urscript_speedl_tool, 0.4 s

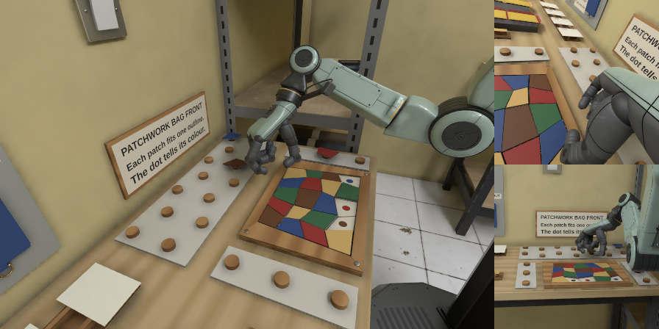R 55 353 534, 14 96 -25, -92 3 -39, 25, tips 22 25 129, 22 87 130, 8 52 90, -14 48 80. Base. Camera 384, -2 53 85, 100 4 0

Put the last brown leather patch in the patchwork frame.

speedl(in_tool([-0.169, 0.086, -0.042, 0.13, -0.29, -0.90]), a=5)
rq_move(198)
set_thumb([0.000, 0.000, 0.000])
set_index([0.000, 0.000, 0.000])
set_middle([0.000, 0.000, 0.000])
set_ring([0.000, 0.000, 0.000])
set_base([0.000, 0.000, 0.000])
